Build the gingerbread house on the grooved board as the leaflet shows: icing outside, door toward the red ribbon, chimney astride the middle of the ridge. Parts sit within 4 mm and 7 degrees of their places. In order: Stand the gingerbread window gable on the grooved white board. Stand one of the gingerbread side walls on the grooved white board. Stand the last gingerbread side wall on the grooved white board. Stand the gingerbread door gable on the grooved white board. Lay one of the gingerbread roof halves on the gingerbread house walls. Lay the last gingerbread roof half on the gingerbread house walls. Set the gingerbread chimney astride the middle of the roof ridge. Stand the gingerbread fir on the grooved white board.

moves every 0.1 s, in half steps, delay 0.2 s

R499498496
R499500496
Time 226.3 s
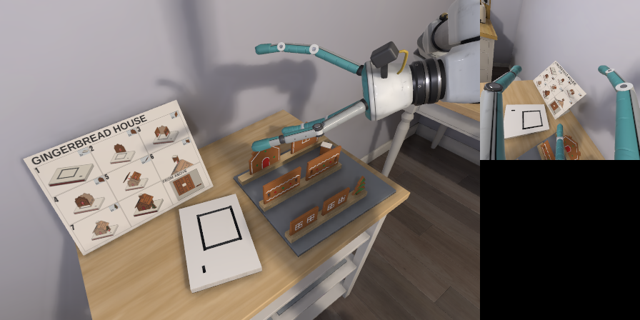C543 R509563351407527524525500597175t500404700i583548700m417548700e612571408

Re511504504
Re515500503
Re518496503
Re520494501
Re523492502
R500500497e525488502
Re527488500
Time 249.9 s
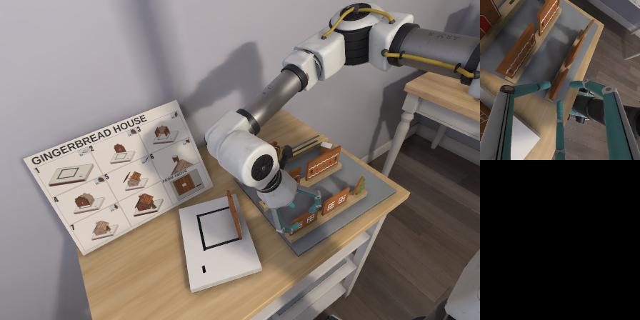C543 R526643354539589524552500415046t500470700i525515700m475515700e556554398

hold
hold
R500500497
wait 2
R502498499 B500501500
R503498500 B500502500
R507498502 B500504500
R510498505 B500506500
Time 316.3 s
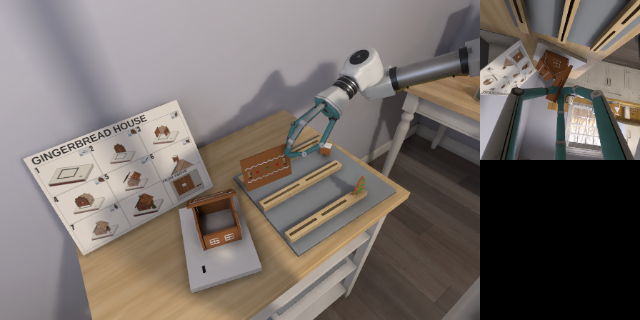C543 R517618380429548448541467415001t500491697i503505697m496504698e646555381

R404534408461510489500
R410548414461510489500
R415558423461510489500
R427564434463510487500
R440564449464508486500
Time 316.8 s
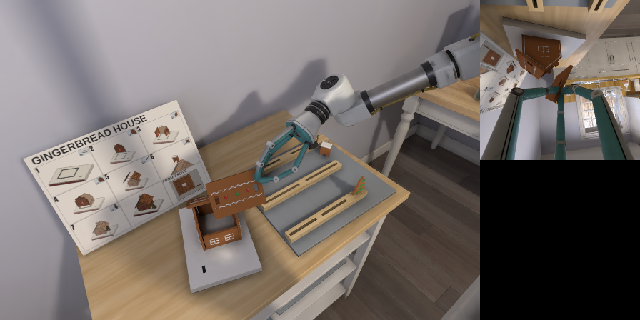C543 R497625361429537440531440426001t500491697i503505697m496504698e630559389

R456558467465508488500
R469550482470506489500e453534509
R482534492
hold
hold
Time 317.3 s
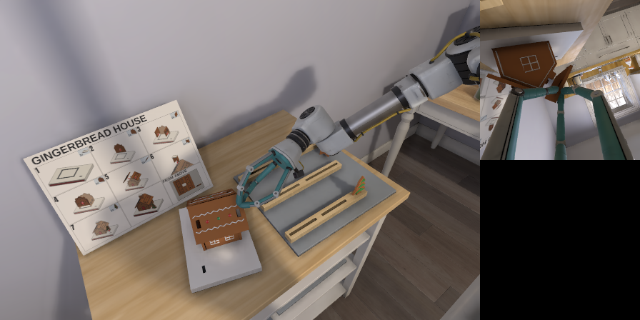C543 R489635356430530436523424439001t500491697i503505697m496504698e618567392

hold
hold
R500500500
R498502501
R497506505499498498500
R495508507499496498500
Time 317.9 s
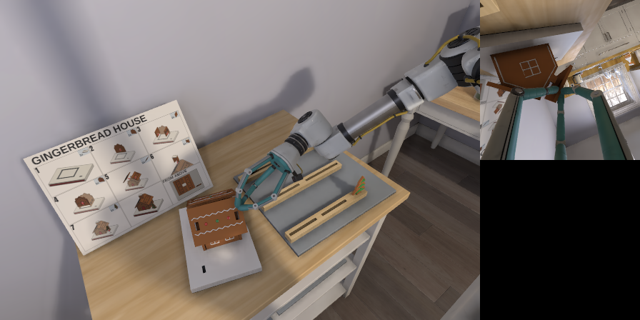C543 R489636356429530436523424440001t500491697i503505697m496504698e617568393

R495508507
R497506505
R500504503
hold
R500502497
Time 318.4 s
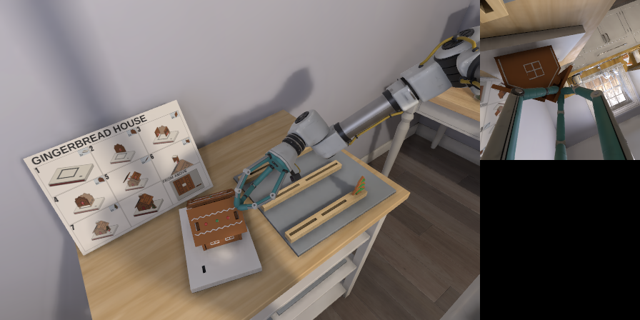C543 R488638358431530434523423441001t500491697i503505697m496504698e615568393

hold
R497502497
hold
R497500500
hold
